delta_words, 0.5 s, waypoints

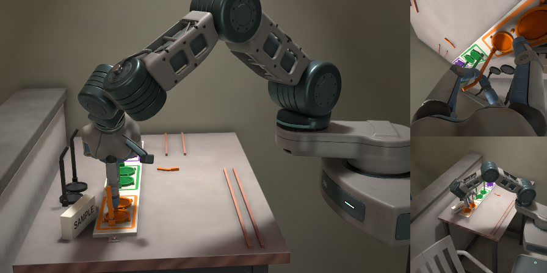R -192 388 1056, -9 71 70, -99 -1 -12, 2, tips 0 -9 156, 98 0 155, 0 12 157, -97 0 156. Base. Camera 494, 0 31 95, 100 0 0

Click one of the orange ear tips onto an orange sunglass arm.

R left 1 up 3 tipright 1 open 16t500491501i517500490m500507500r485500491 B500500500
